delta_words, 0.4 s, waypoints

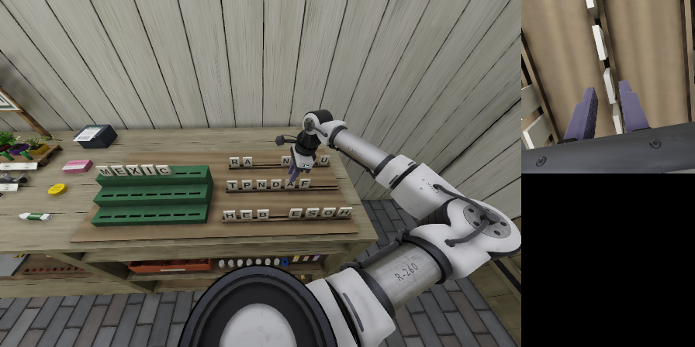R 115 497 445, -20 98 -1, -4 0 100, 26. Base. Camera 596, 0 74 67, 100 0 0

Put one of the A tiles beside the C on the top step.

R left 1 down 37 tipaway 0 B500500500
